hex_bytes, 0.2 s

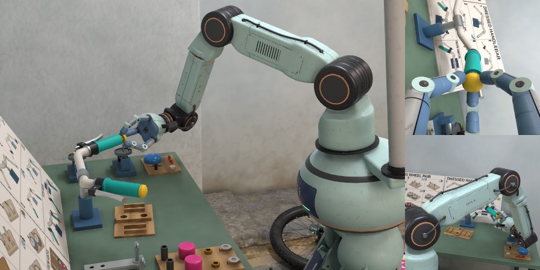R -232 583 1670, -64 1 -77, -55 -71 45, 23, tips 0 -19 146, 17 10 146, -17 10 147. Base. Camera 733, 0 33 94, 100 1 0

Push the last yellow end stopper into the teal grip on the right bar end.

7FD801824800800800F17800800800800800800800800800800800800
